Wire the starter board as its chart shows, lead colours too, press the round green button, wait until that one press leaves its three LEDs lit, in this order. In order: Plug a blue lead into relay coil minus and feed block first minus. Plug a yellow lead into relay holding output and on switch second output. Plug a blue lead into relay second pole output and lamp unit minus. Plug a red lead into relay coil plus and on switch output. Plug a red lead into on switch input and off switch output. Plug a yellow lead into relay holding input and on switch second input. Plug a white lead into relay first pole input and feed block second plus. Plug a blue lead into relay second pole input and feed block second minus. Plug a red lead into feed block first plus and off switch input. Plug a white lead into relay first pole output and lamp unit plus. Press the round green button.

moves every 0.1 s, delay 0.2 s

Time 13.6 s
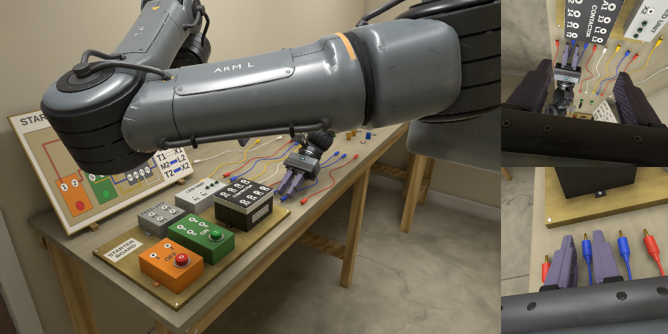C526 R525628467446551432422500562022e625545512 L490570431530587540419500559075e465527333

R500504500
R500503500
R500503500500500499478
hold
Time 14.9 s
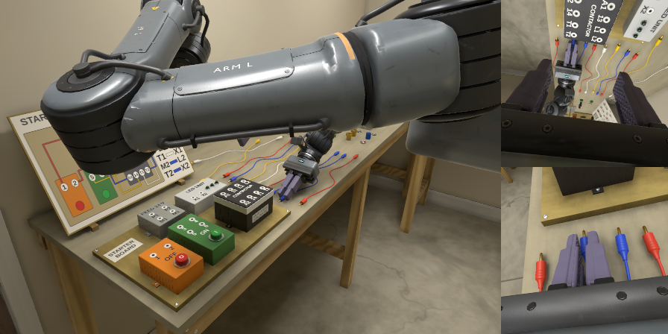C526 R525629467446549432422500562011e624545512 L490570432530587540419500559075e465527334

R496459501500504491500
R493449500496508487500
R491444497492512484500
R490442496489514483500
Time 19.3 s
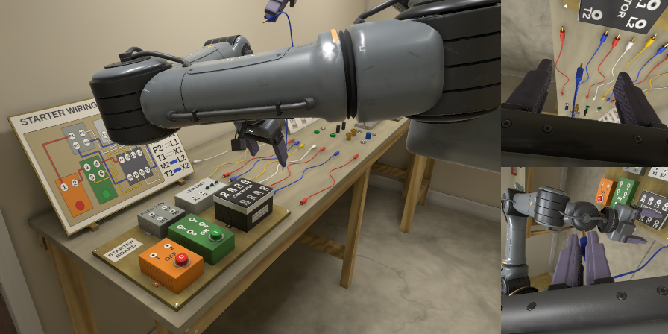C526 R512509463455565439501569573011e610497516 L513590451530587540419500559075e468528354

hold
hold
hold
hold
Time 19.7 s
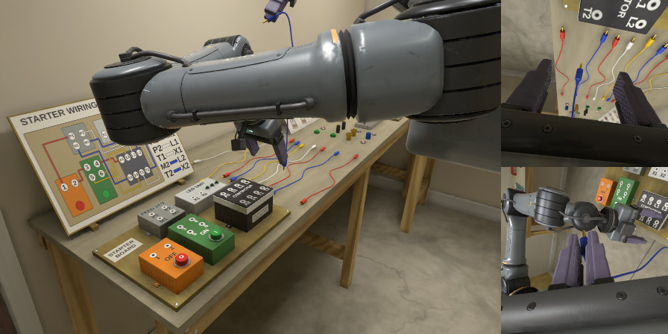C526 R512509463455565439501569573011e610497516 L514590451530587540419500559075e468528354

hold
hold
hold
hold
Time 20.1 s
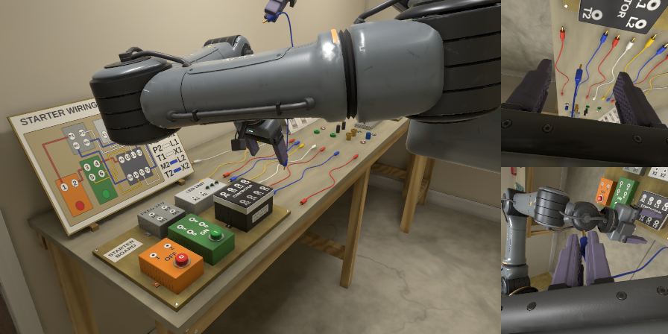C526 R512509463455565439501569573011e610497516 L514590451530587540419500559075e468528354

hold
hold
L500501501500500500460
L503506504500500501460
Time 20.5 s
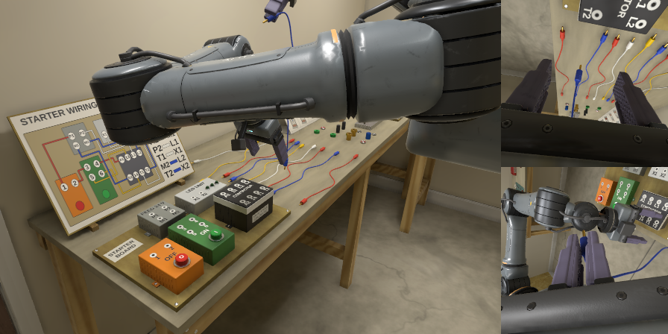C526 R512509463455565439501569573011e610497516 L514590451530587540419500559075e468528354

L507512508499500501460
L512520514499500502500
L515524518499500503460
L517518520499500503472
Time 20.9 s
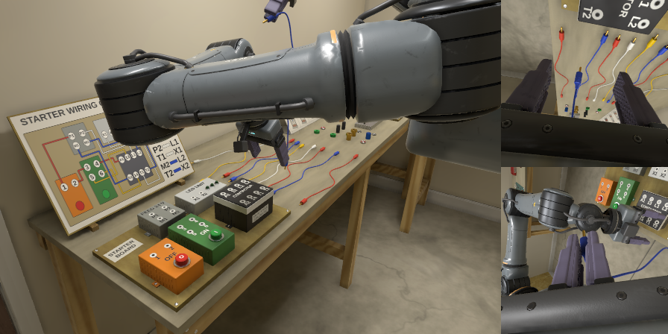C526 R512509463455565439501569573011e610497516 L515592452529587540420500559070e469530356

L515510520
L512504516
L509502511
L505500507
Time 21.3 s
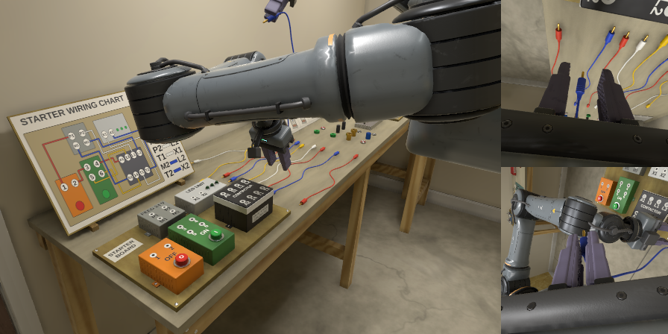C526 R512509463455565439501569573011e610497516 L522600462526589538420498559034e474533369

L502500504500500500473
hold
hold
hold
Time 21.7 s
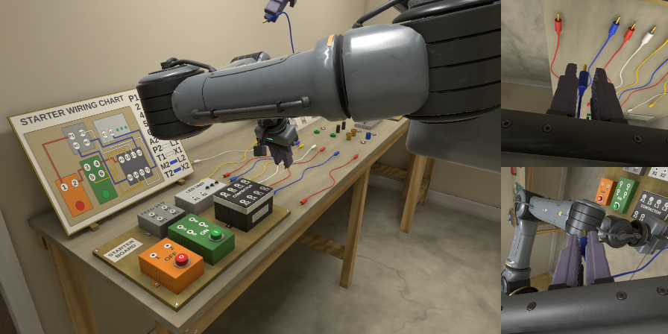C526 R512509463455565439501569573011e610497516 L524601465526589538420498559011e476534372

hold
hold
R497505501498504496500 L498491498
R494511501496509491500 L496480495
R489520501493516484500 L492466492
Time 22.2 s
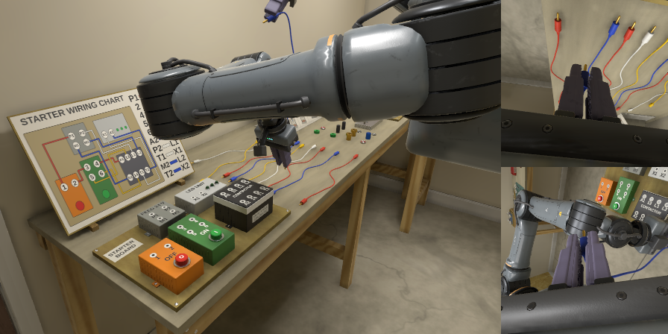C526 R512510463455566439504570572011e610498516 L524599464526589538420498559010e475533371

R486527502490523478500e486504498 L489456488e490474489
R483531502489527475500e486499497 L484453484e488470483
R482533502489528474500e483500496 L480456480e489473478
R482534502489530474500e480502496 L473468472e485473466
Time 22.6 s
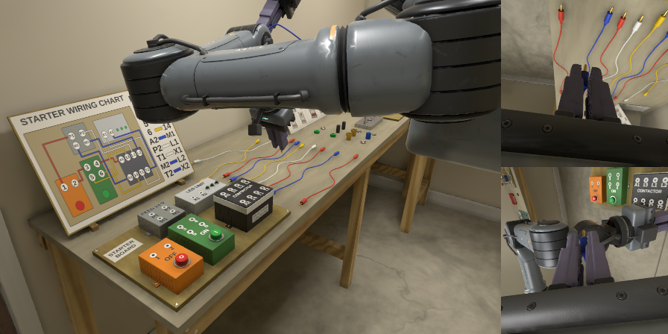C526 R506521464458571444547570553011e604499515 L519581459525589539419497559010e471523366

R482534502489531474500e481500495 L466481466500500499500e486480455
R482533502490532475500e479502494 L462491461e489492449
R483533502490532476500e478505493 L460496458501500498500e491499446
R483533502491533477500e480500493 L458497457e494499444
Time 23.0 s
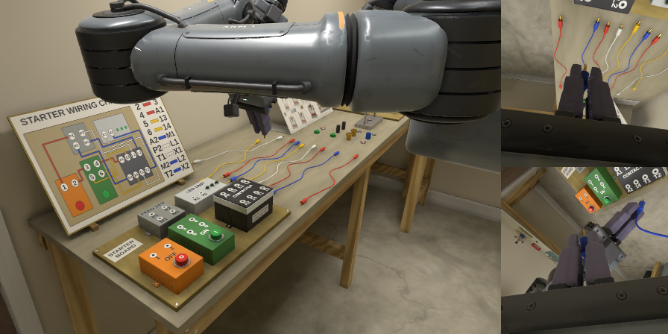C526 R499534465462577449584552517011e598499514 L507572447526588539419498559010e466515354

R482533502491533477500 L457498457500500499500
R483530503492532479500 L458498457500500499500
R486528502494528482500e480504491 L458498457
R490520501496520487500e487497493 L460498459500500499500
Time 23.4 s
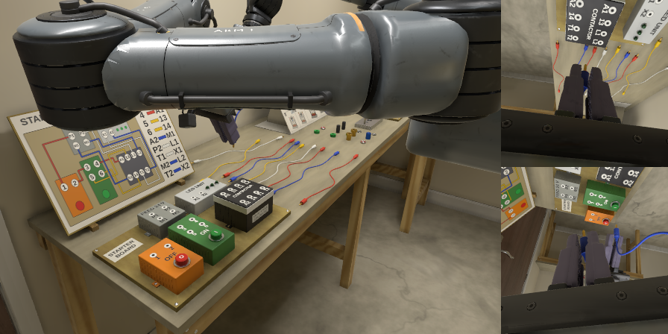C526 R490550466468584457591514460011e585502509 L486570425528587540419499559010e465514324

R494511501497513492500e491499495 L464498463500500499500
R497504501e496501498 L473498473
R499501501500502499500e500499500 L483499483500500500500
L492500492
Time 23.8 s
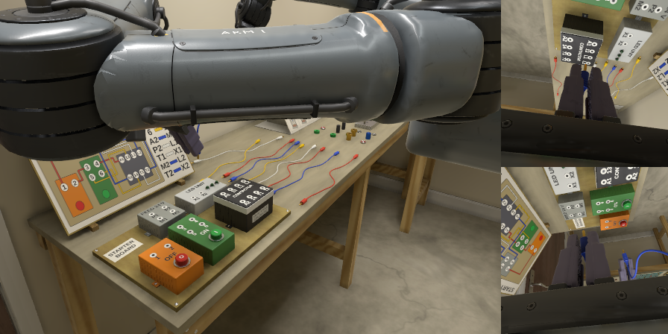C526 R487556466470586459581500441011e581501507 L472569410529587540419500559010e467513311

hold
hold
L500500501
hold
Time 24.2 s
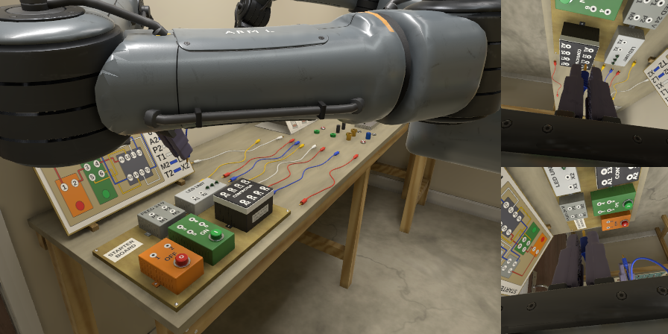C526 R487557466470587460580500441011e580501507 L469569407529587540419500559010e468513308

hold
hold
hold
hold
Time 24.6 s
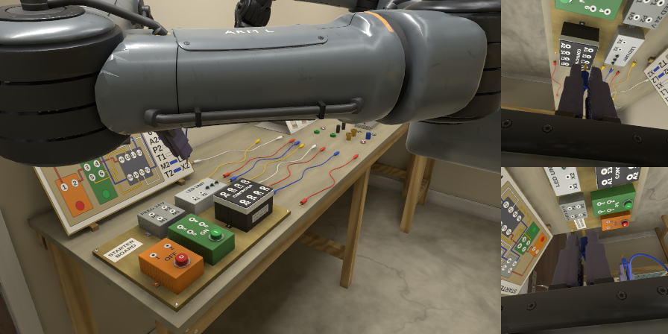C526 R487557466470587460581500441011e580501507 L469569407529587540419500559010e468513308

hold
hold
hold
R502504493 L496501503500500499500
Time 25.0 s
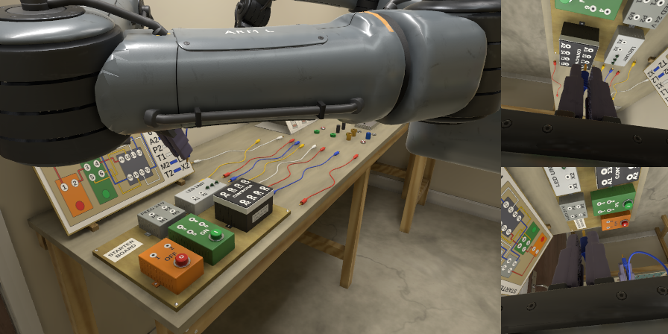C526 R487557466470587460581500441011e580501507 L469569407529587540419500559010e468513308

R505509485 L491502507
R509515474 L483504512e496493515
R512521465 L477506516e496490521
R514525459 L472507519499500499500e494493529
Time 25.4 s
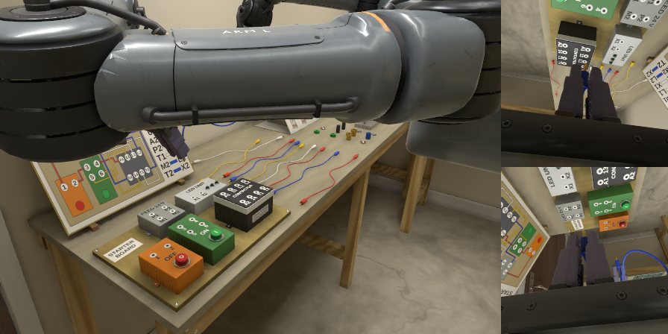C526 R488559462470587460580500441011e581503507 L466570409530586540419500559010e467513310

R515527457 L471511520
R514530460 L475517518
R510530467500499500500 L479524515500500500500
R508535477 L485538511
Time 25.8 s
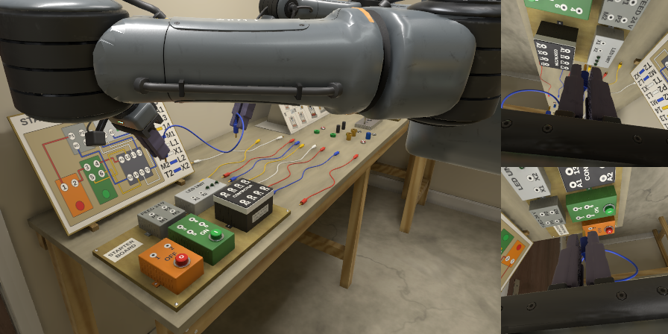C526 R495571444470587460580500441011e580510507 L454574418531586539419502559010e465510322

R506537484e497518497 L490547508500499499500
R504537489 L494551505
R502536493 L495548504
R502533495 L497542502
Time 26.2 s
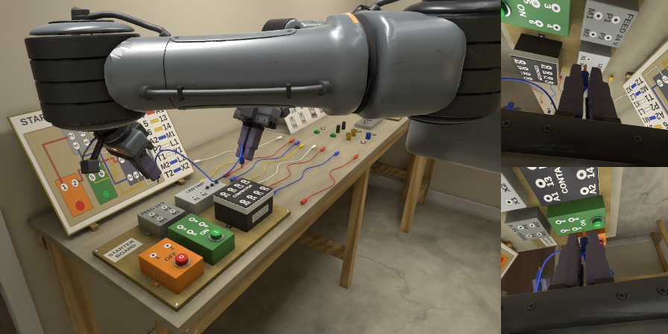C526 R498586434471587460581500441011e578519506 L448592422533586539419504559010e464516332

R502528497 L499534501
R500520499 L499522500
R500513500 L499513500
R499506501 L499506500
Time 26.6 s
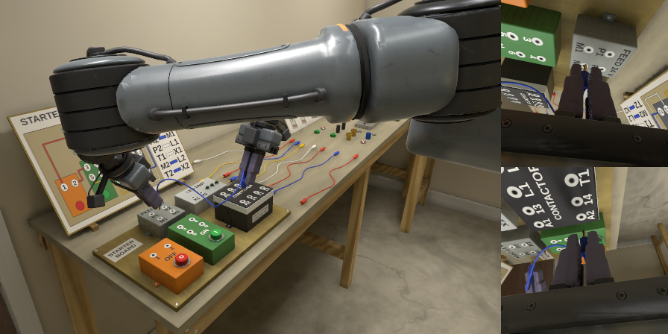C526 R499600432471587460581500441011e577527504 L447609423533586539419504559010e465525337

hold
R500500500500500499500
hold
R500499500
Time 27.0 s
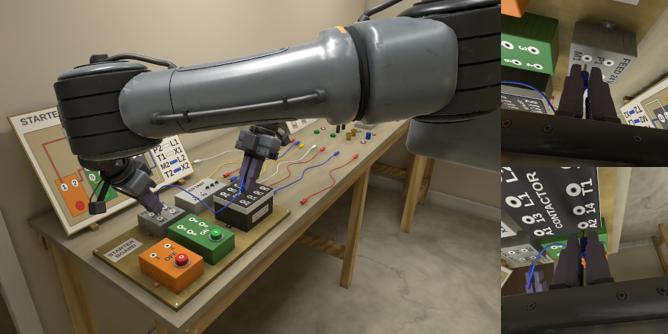C526 R498603432471587460581500441011e577529504 L447611423532586539419503559010e465527338

hold
hold
R499504499 L499503499
R498507499 L499505499
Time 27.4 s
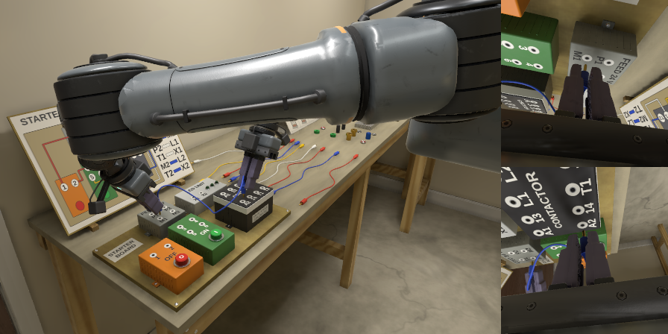C526 R498602432472587460581499441011e577529503 L446611423532586539419503559010e465527338

R499507499 L500506499
R500506499 L500506500
R501506500 L500505500499500500500
R501505500501500500500 L500504499
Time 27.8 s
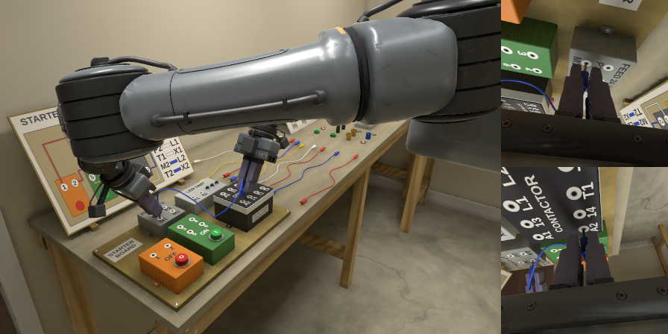C526 R498605432471587460581499441011e576530503 L446613423532586539419504559010e465528338

L501503499
L501503499
hold
hold
R501504500500500499500 L501505498
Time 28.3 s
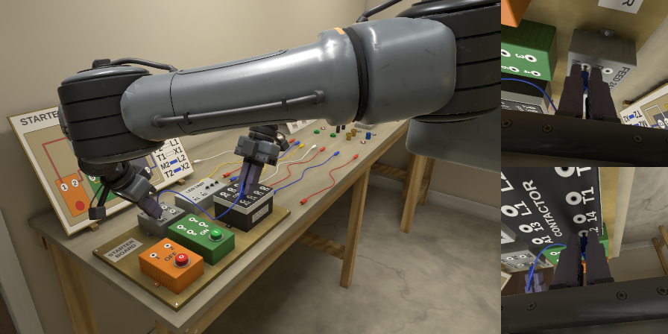C526 R498606432471587460581500441011e576531503 L446614423532586539419504559010e466528339

R502507501 L501508498
R503509501501500499500 L502512496498500500500
R504511501502500498500 L503513495497500501500
R505511501502500497500e496499498 L504515494496500501500
R506510501 L505515494
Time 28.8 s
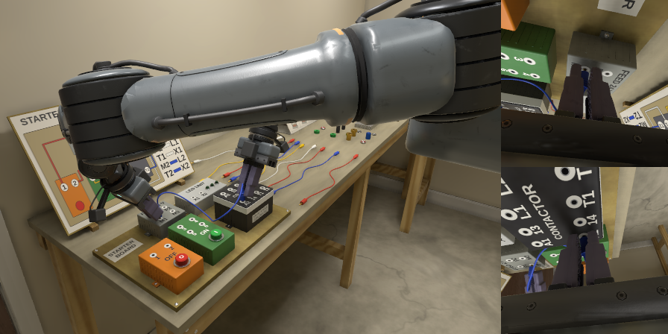C526 R498607432471587460581499441011e577532503 L446615423533586539419504559010e466529339

L505515494
hold
R503506501501501499500 L503506497498500500500
R500502500501501500500 L501502500500500500500
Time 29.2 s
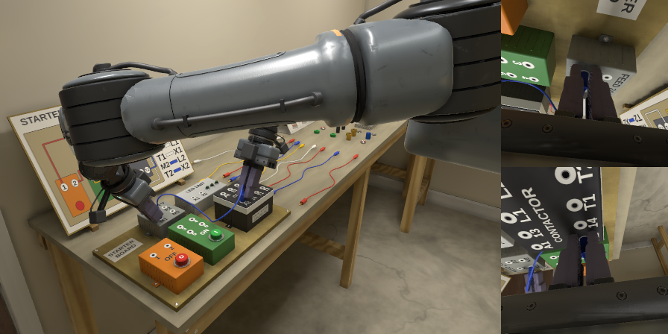C526 R498608432472587460581499442011e576532503 L446617423532586539419504559010e466530339

R500501500501500500500 L501501500
hold
R500501500500500500500
hold
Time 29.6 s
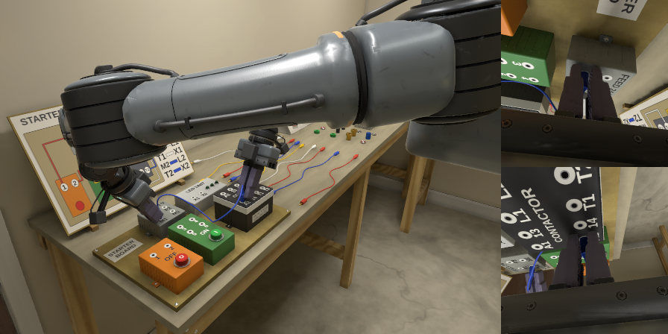C526 R498608432471587460581500441011e576532502 L446617423532586539419503559010e466530339

R500501500500500500510 L501501500500500500510
R500501500500500500507 L501501500500500500507
hold
hold
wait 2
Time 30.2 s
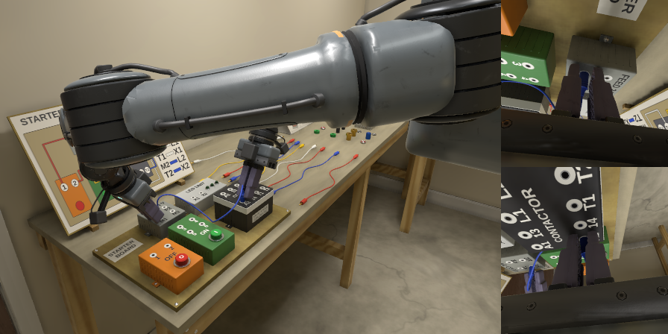C526 R498608432471587460581499441011e576532503 L446617423532586539419503559020e466530339

L499499500
R500499501
R500497501 L499497499
R502492504 L497492497
R504486506500499500505 L495486494
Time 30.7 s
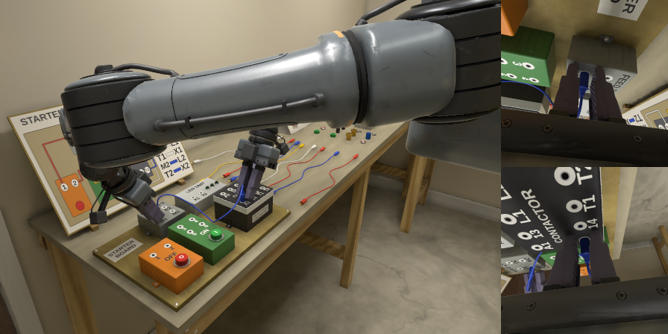C526 R498608432471587460581500441018e576532503 L446617423532586539419503559017e466530339

R506478509501496502500 L493477493
R506472512502492505500 L493468492
R503467514504484509500 L494458494
R500465515506476513500e512473510 L497450496
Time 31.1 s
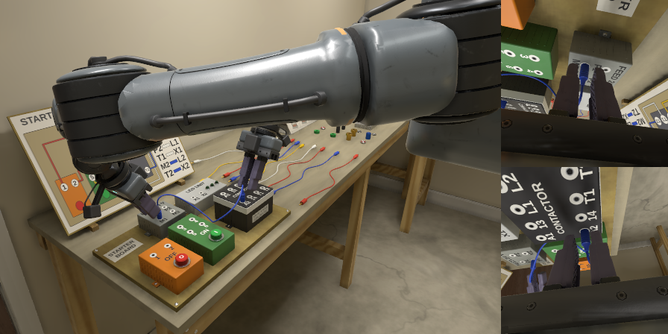C526 R500602434471587460582501443018e579528505 L444610420532586539419503559017e465526336

R497469518508471517500 L498444499
R496477521509468519500 L500444500500501499540e499466497
R496488526510466520500 L505450501500501499540e500465496
R495496530510466521500 L510459503500500500540e502472495
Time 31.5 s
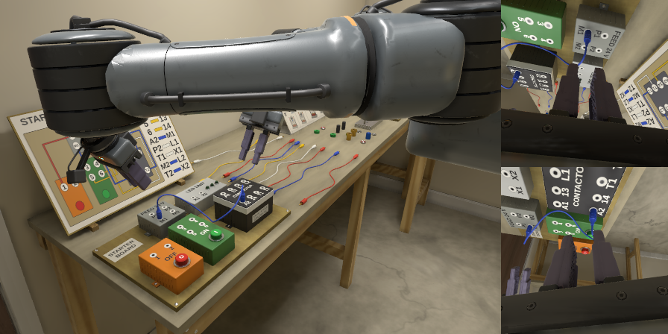C526 R500588441468585457594522474023e585518510 L442589418532586539419503559017e464517332

R495501532510467522500 L520475505500500500540e502485493
R494502532510468522500 L527488507500500500540
R495504532510468522500 L531496508500500500532
R495505532511467522500 L533499509
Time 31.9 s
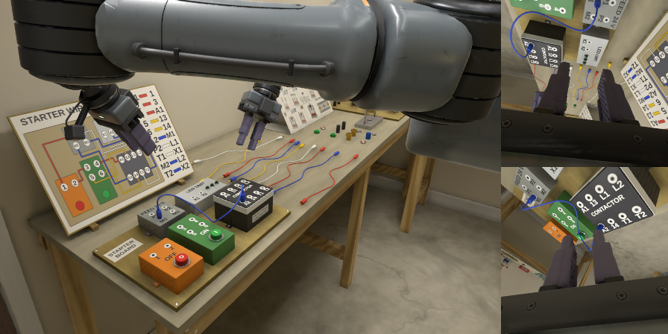C526 R497585456464580452578554533023e592513513 L449570420532586539419503559050e465505328

R495509531512468523500 L534500509501500501500
R495513529512469524500 L534499510
R496519527511470524500 L534500509
R495522526512470525500 L534500510
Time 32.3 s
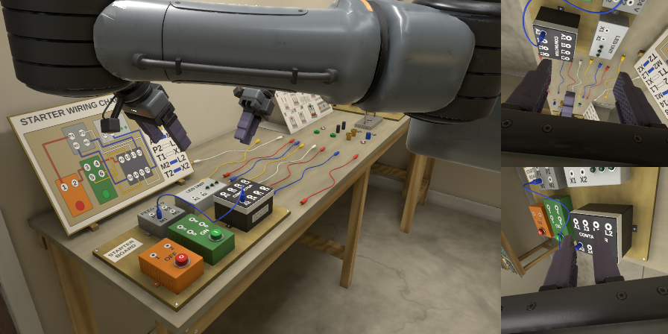C526 R495588470462576447530564570023e594512514 L463570424531587540419502559075e465507325

R495524525512470526500 L534499509
R496525524512471526500 L533500509500501501500
R497530521513472526500 L531500509501501501500
R497535517513472526500 L528500508
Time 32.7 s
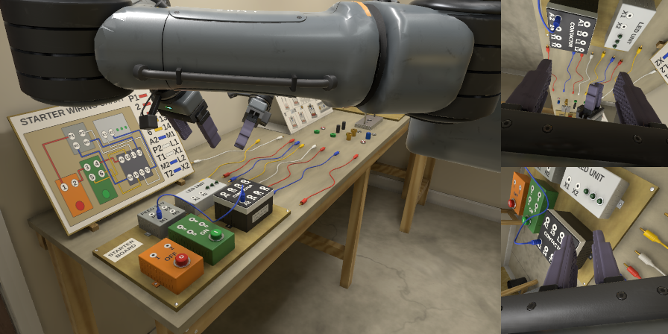C526 R493598481460571441471551581023e591516512 L479570428530587540419501559075e464509327

R498539513512474525500 L521500505
R498538509511477523500 L513500503
R499530506509483518500 L506500501
R499519503506489512500
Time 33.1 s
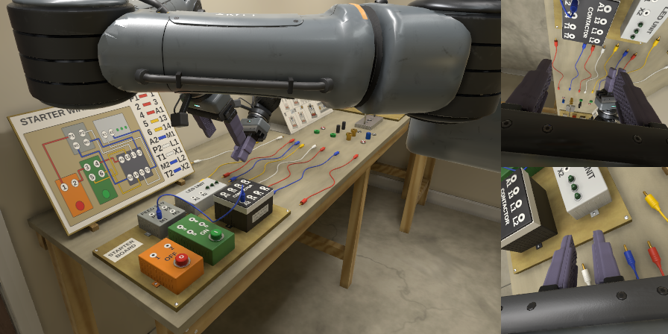C526 R492613489459566437426516566023e585525509 L489570431530587540420500559075e464510330

R500509502503495506500
L500500500
hold
R500500500500500499500
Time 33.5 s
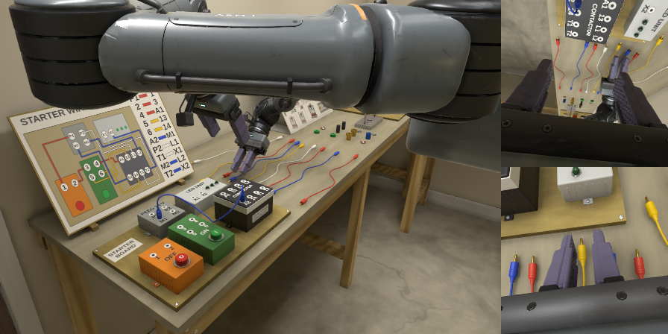C526 R491620490458564436416499555023e583528507 L490570432530586540420500559075e464510330

hold
hold
R501504499497501502500
R502508497494501504500
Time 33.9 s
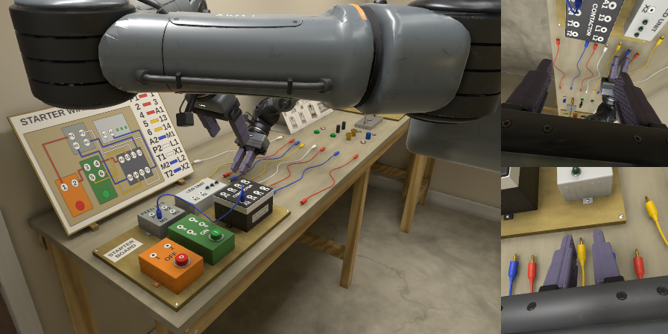C526 R491620490458564436416500555023e583528507 L490570432530586540420500559075e464510330

R503512495492502505500
R503513495491503506500
R503514497493502505500
R502512499496501503500
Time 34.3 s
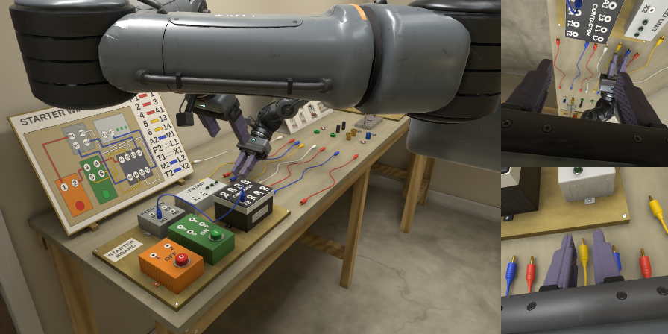C526 R492623489454557432417500556023e585535506 L490570432530586540420500559075e464510330

R500508499
R500506500
hold
hold
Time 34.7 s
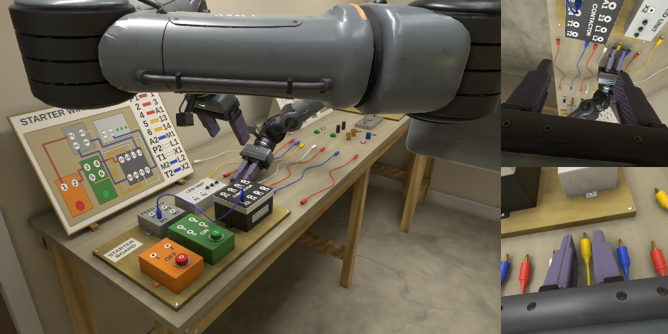C526 R493629488450550429418500558023e586543504 L490570432530586540420500559075e464510330

R500501500500500500478
hold
hold
hold
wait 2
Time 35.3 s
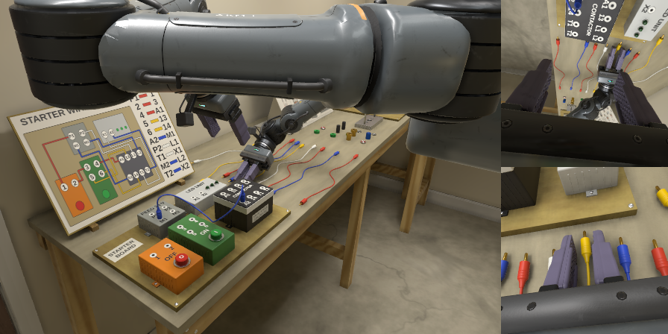C526 R493629488450549429418500558020e586543504 L490570432530586540420500559075e464510330

hold
hold
R500496499502501498500
R500488499503501497500
R500472500502502494500
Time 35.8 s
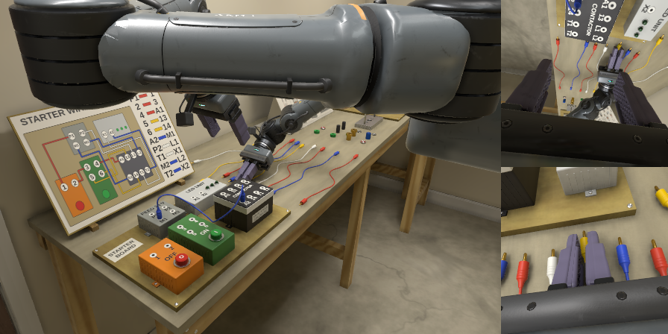C526 R493629488450550429418500558011e586543504 L490570432530586540420500559075e464510330

R500459499500505491500
R499449498496509487500
R498444495492512484500
R497440493490515482500
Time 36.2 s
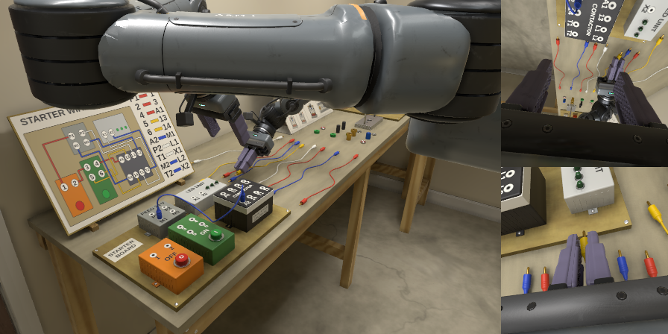C526 R493612487452557434425512565011e591527511 L490570432530586540420500559075e464510330

R497440493489517481500e514466509
R497440493488517480500
R497440493488517480500
R497440493488518480500 L500500502
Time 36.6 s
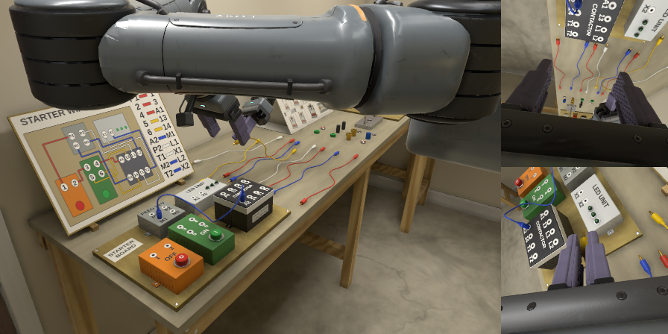C526 R492589484452560436446538576011e597516514 L490570432530586540420500559075e464510330

R497442493488518480500 L500501506
R498447493490515482500 L500502516
R498453495492512486500 L501503526
R498461497494508491500 L502503535
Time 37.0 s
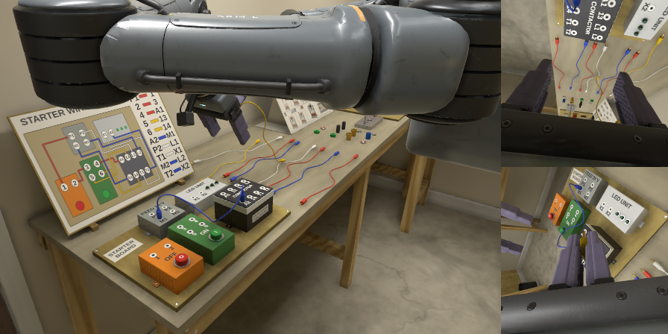C526 R491560481454564438487564576011e600502515 L490570435530586540420500559075e464510333

R499470498497505494500 L501504541
R500476499 L501505543
R500477499499501499500 L501506541500499501500
R500477500 L501510533e507499531
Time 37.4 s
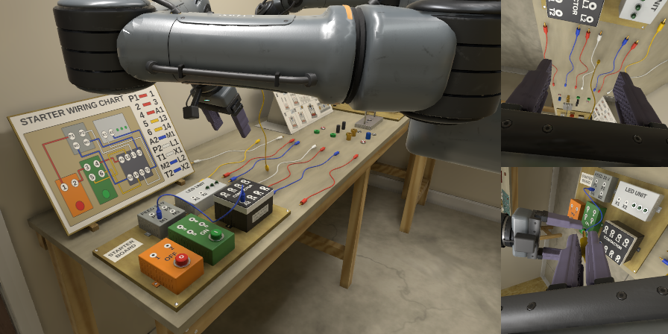C526 R490545480455565439500568573011e600497514 L491572452530586540420501560075e466511350

R499473500e501486497 L501515525
R499464499e500480495 L500521516
R500454500 L500525510
R500450500 L500525506
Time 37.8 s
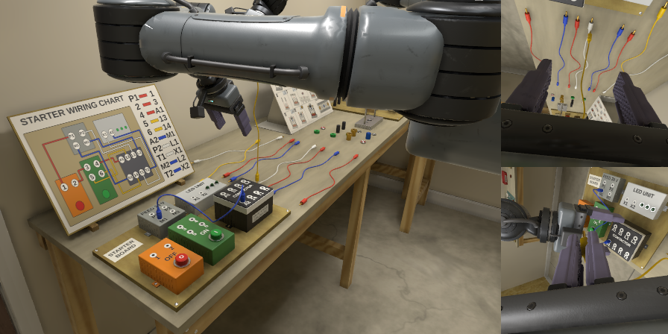C526 R490532480455565439501569572011e600490512 L491578464530587540419500559075e469512362

R500450499 L500523506
R500461499 L500517505
R500474500 L500511502
R499488500 L500506500
